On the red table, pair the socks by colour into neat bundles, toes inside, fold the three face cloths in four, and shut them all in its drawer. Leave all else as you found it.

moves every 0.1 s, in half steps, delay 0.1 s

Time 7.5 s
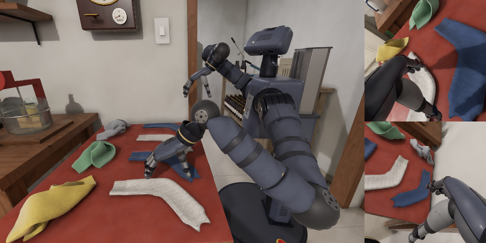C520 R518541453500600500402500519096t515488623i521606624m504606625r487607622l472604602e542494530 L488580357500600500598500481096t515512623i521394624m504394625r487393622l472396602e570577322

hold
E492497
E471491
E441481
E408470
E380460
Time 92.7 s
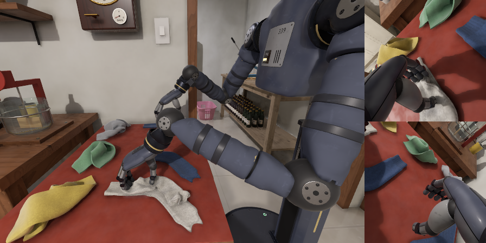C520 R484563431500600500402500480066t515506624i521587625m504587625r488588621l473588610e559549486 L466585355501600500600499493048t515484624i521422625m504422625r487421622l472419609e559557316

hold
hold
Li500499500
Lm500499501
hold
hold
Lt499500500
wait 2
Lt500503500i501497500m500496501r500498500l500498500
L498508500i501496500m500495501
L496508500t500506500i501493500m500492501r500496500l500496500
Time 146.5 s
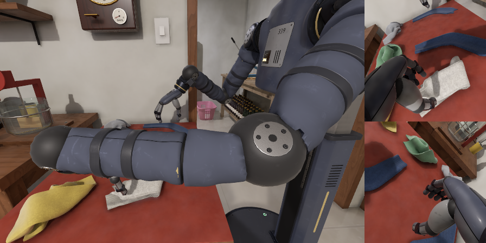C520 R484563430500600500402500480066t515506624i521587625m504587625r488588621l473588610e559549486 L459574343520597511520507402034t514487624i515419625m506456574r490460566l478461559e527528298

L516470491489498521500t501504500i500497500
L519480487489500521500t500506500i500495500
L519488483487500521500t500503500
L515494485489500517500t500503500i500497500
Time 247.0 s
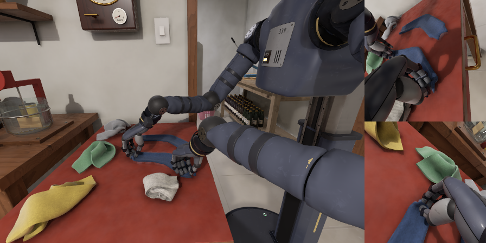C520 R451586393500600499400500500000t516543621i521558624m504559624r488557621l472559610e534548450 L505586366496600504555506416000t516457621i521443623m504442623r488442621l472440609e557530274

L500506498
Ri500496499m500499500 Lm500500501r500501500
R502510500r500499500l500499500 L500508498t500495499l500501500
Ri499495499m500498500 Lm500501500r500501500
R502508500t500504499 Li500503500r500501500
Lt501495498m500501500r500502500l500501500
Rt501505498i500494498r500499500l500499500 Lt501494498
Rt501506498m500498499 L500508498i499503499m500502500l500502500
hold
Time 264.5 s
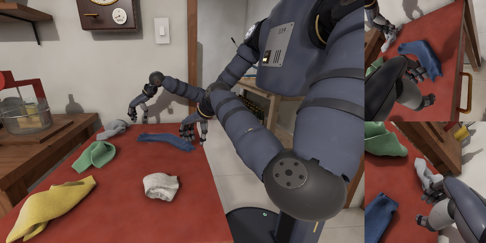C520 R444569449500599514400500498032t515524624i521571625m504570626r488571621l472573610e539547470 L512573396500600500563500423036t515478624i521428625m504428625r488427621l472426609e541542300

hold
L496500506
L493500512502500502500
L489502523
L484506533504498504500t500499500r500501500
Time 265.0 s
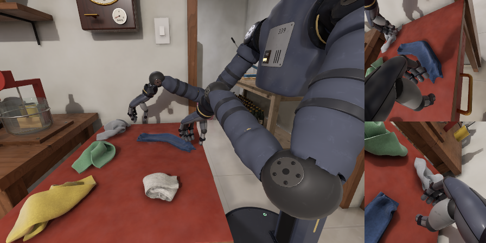C520 R444569449500599514400500498032t515524624i521571625m504570626r488571621l472573610e539547470 L511573398499600501563501423036t515478624i521428625m504428625r488427621l472426609e540543302

L480508539504498506500i500501500
L482512537504498506500
L486514531506498504500
L489518523506498504500
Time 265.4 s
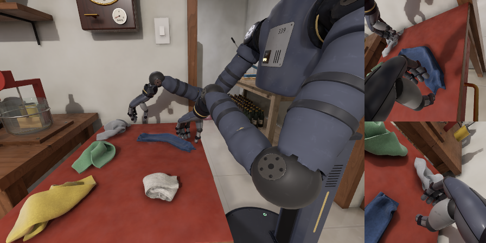C520 R444569449500599514400500498032t515524624i521571625m504570626r488571621l472573610e539547470 L507574405496600503564505423034t515478624i521429625m504428625r488428621l472426609e540544307

L493520514504500504500
L498524506502500504500e506504498
L500528502502500504500
L500530500502500502500
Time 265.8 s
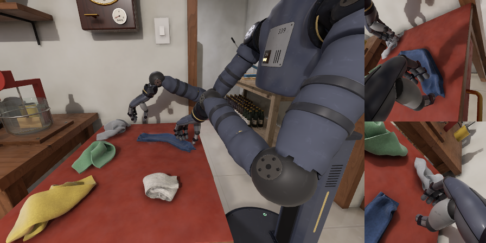C520 R444569449500599514400500498032t515524624i521571625m504570626r488571621l472573610e539547470 L506579409494600507564509424034t515478624i521429625m504428625r488428621l472426609e541546309

L500524498
L500516498502500500500
hold
L500502500
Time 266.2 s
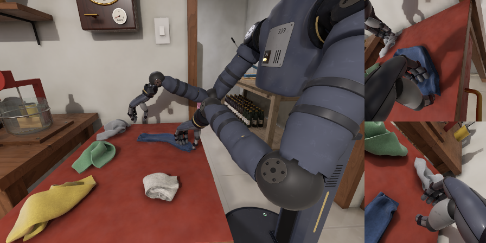C520 R444569449500599514400500498032t515524624i521571625m504570626r488571621l472573610e539547470 L506584409493599508564510424034t515478624i521429625m504428625r488428621l472426609e543547308

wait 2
L500502500
L500504500
L500506500
L500508500
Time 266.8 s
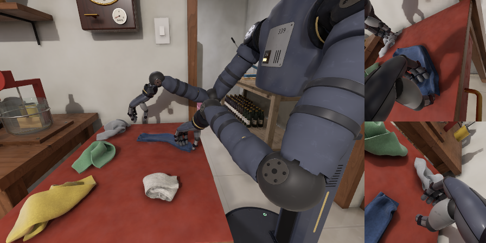C520 R444569449500599514400500498032t515524624i521571625m504570626r488571621l472573610e539547470 L506585409493599508564510424034t515478624i521429625m504428625r488428621l472426609e543547308

L500508502
L500508502
L500510500
hold
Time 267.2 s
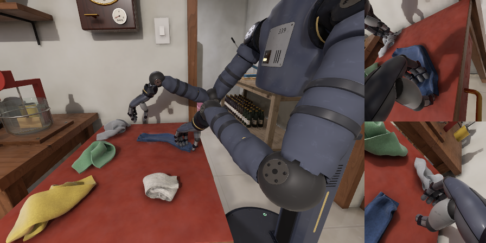C520 R445569449500599514400500498032t515524624i521571625m504570626r488571621l472573610e539547470 L506585409493599508564511424035t514478624i521429625m504428625r488428621l472426609e543548308

Lt501500500
hold
Lt502500501
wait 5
L500508500t501496499i500501500m500501500r500505500l500506500
L498508500t501491498i500504499m500502499
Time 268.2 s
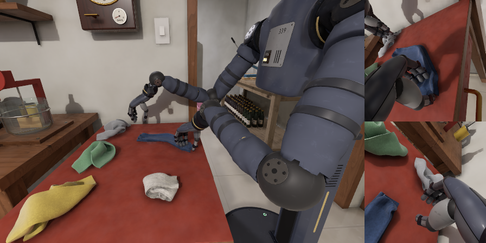C520 R445569449500599514400500498032t515524624i521571625m504570626r488571621l472573610e539547470 L506585409494599508564510424034t514478625i521429625m504428625r488429621l472427609e543547309

L496508502t502485497i500506499m500504499
L496508504t501486497i500506499
L498506504t501490498m500503500r500502500l500501500
L498504504t500494499i500504500m500503500r500503500l500502500
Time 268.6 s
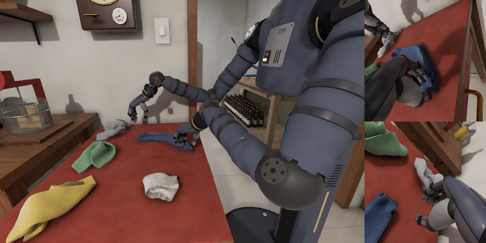C520 R444569449500599514400500498032t515524624i521571625m504570626r488571621l472573610e539547470 L505586410493599508564511424015t516463621i521435624m504432624r488433621l472432609e543548309

L498506502i500504499m500503500l500503500
L498506502t500497499i500504499r500503500l500503500
L498508502t500497499i500504499m500503500r500503500l500503500
L498508504
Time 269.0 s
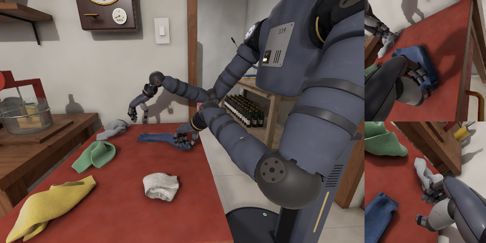C520 R444569449500599514400500498032t515524624i521571625m504570626r488571621l472573610e539547470 L504586411493599509564511424007t516459621i521439623m504436624r488437621l472435609e543548310

L498508502l501502500
L498508502t500498500r500501500
L498508502i500501501m500500501l500502500
L498508502t500497500i500501501r500501501
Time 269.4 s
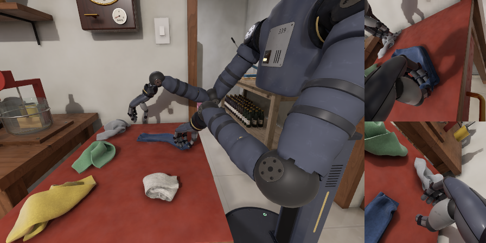C520 R445569449500599514400500498032t515524624i521571625m504570626r488571621l472573610e539547470 L504586411493599509564511424004t516459621i521441623m504439623r488439621l473437609e543548311

L498508502i500501500m500500501r500502501l500502500
L498510502t501495499i500502500m500500501l500502500
Lm500501501r500502500
L498508500
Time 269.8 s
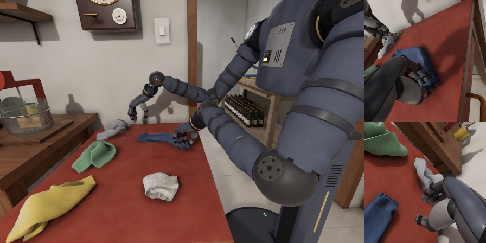C520 R445569449500599514400500498032t515524624i521571625m504570626r488571621l472573610e539547470 L503586412493599509564511424002t516459622i521443623m504442623r488442622l472440609e542548311

Lt501494498i500502500r500502500l500501500
Lm500500501l500502500
hold
Li500503500
Lt501493498r500501500
Lm500500501
Lm500501500l500501500
Lt501492497i499503499r500501500
Li499504499
Lr500501500
hold
L500508498
L500504498
L498498500496498496500
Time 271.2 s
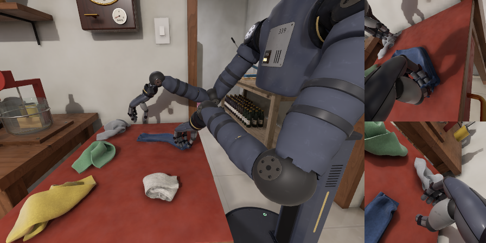C520 R445569449500599514400500498032t515524624i521571625m504570626r488571621l472573610e539547470 L503586412493599509564511424001t515459622i520443624m504443624r488445622l472443609e542548311

L496488502494498496500i500504499
L492476504494498494500t501492497m500501500
L490468509492498492500
L488468509492496492500r500501500l500501500
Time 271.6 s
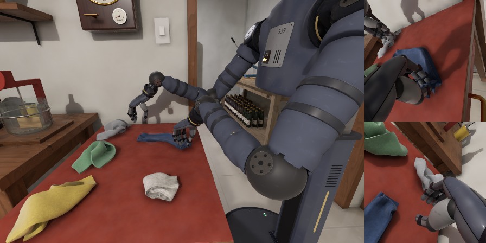C520 R444569449500599514400500498032t515524624i521571625m504570626r488571621l472573610e539547470 L502582412497600504566505425001t515459622i521443625m504443624r488445622l472443609e538546315

L489470511492496492500
L487472513489494491500
L483474515487494489500
L479478515487492489500
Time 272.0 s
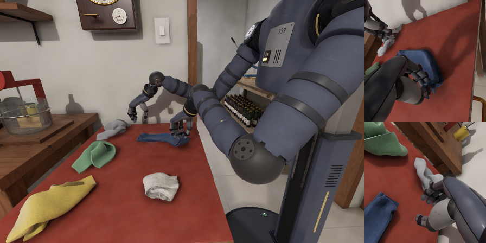C520 R444569449500599514400500498032t515524624i521571625m504570626r488571621l472573610e539547470 L499576415504600496569495427001t515458622i521443625m504443624r488446622l472444609e532543322

L479482517489492491500
R500500500 L485488515492494492500t501492498
L490492509494496494500
L494496504i500505498m500501500
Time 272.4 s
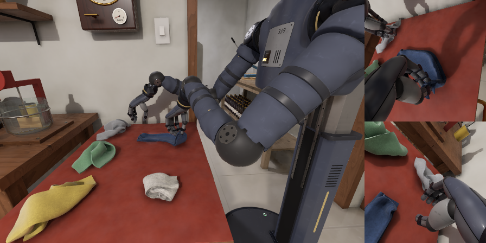C520 R444569449500599514400500498032t515524624i521571625m504570626r488571621l472573610e539547470 L496573418510599490571486431000t515458622i521442625m504443624r488446622l472444609e528540329

Lt501492497i500506498m500502500r500501500l501501500
L500498500
Lt501492497
Li499507498
hold
Lt501491497
R502498502 Lm500502499l500501500
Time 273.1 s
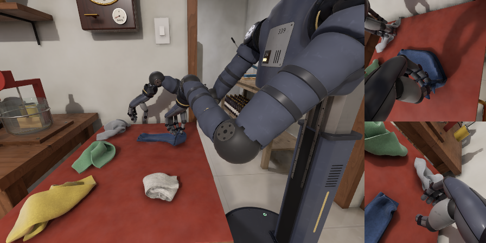C520 R444569449500599514400500498032t515524624i521571625m504570626r488571621l472573610e539547470 L496573418510599490571485432000t515458623i521443625m504444624r488447622l473445609e527540330

R508496506 Lr500501500
R521490513
R533482522
R546476532
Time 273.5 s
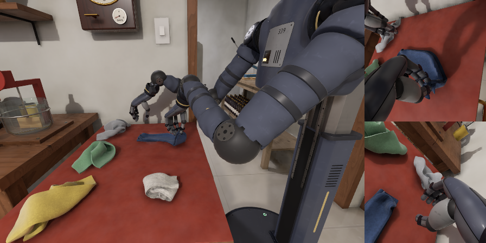C520 R448567452500599514400500498032t515524624i521571625m504570626r488571621l472573610e542548473 L496573418510599490571485431000t515458623i521442625m504444624r488447622l473445609e527540330

R558476535
R562476535
R564478533
R566482530
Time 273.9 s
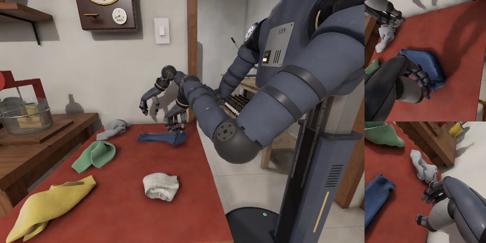C520 R461562459499599514400499498032t515524624i521571625m504570626r488571621l472573610e552550480 L496573418510599490571485431000t515458623i521442625m504444624r488447622l473445609e527540330

R568490526
R569496522
R571498520502500498500
R571500518
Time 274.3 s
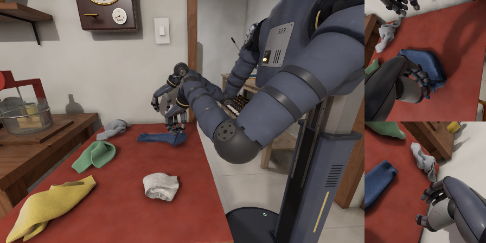C520 R476560464499599514400500498032t515524624i521571625m504570626r488571621l472573610e564551487 L496573418510599490571485431000t515458623i521442625m504444624r488447622l473445609e527540330

R571500518502500500500
R573500516502500500500
R575500514
R573500512504500498500
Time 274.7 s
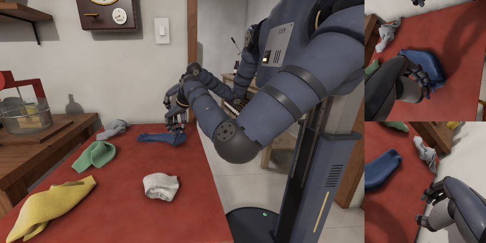C520 R492560467499599515400499498032t515524624i521571625m504570626r488571621l472573610e580550491 L496573418510599490571485431000t515458623i521442625m504444624r488447622l473445609e527540330

R565500508
R552500505
R536502502502500500500
R520502501
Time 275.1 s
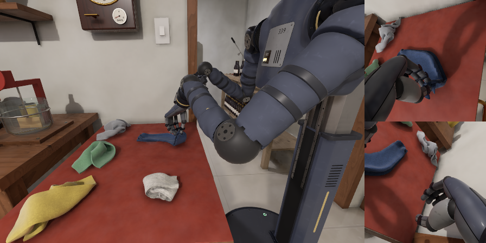C520 R503560469499599517400500498032t515524624i521571625m504570626r488571621l472573610e591549493 L496573418510599490571485431000t515458623i521442625m504444624r488447622l473445609e527540330

hold
hold
R500500500
hold
